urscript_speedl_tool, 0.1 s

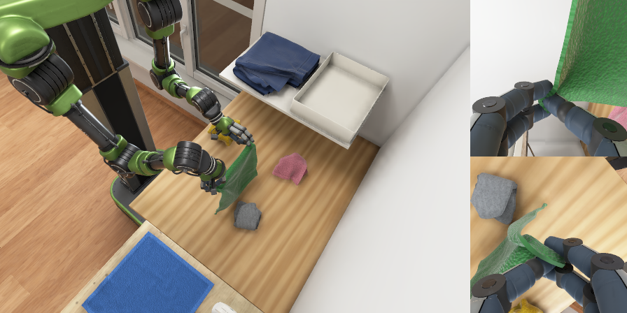R -30 967 460, 0 100 0, -98 0 -19, 0, tips 0 2 142, 12 5 147, -12 -5 143. L 102 959 648, 81 9 -58, -7 100 5, 0, tips 0 3 144, 12 -4 147, -12 -3 146. Base. Camera 1241, 4 85 52, 100 -5 0

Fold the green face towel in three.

speedl(in_tool([0.006, -0.002, 0.069, 0.00, 0.00, 0.00]), a=5) # right
rq_move(255) # right
set_thumb([0.000, 0.000, 0.000]) # right
set_index([0.000, 0.000, 0.000]) # right
set_middle([0.000, 0.000, 0.000]) # right
speedl(in_tool([-0.004, 0.057, 0.012, -0.17, 0.03, 0.02]), a=5) # left
rq_move(254) # left
set_thumb([0.000, 0.000, 0.000]) # left
set_index([0.000, 0.000, 0.000]) # left
set_middle([0.000, 0.000, 0.000]) # left
set_base([0.000, 0.000, 0.00])
